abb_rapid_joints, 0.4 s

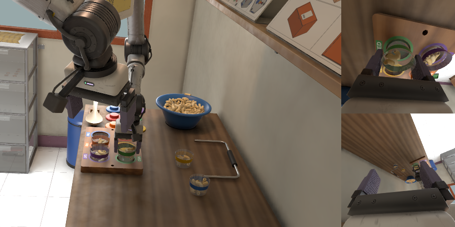R joints 46 113 -70 123 113 -60 -84, 255 -506 472, 2 31 -95, -100 7 0, 94. L joints -3 31 -73 107 7 -76 5, 123 107 70, 0 0 -100, -93 -36 1, 67. Torso joints 630. Base. Camera 503 -1142 775, -17 91 -39, 96 24 13
T_ROB_R: MoveAbsJ [46.0,113.4,-70.0,122.9,112.8,-60.2,-83.6], vmax, fine, tool0;
T_ROB_R: g_MoveTo 94.0;
T_ROB_L: MoveAbsJ [-2.6,31.2,-72.9,106.6,6.8,-75.9,4.8], vmax, fine, tool0;
T_ROB_L: g_MoveTo 67.5;
Set_torso [630.0];
Set_base [0.0,0.0,0.0];

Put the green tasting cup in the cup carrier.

T_ROB_L: MoveAbsJ [-2.6,30.4,-73.0,103.3,6.5,-73.4,4.5], vmax, fine, tool0;
T_ROB_L: g_MoveTo 78.5;
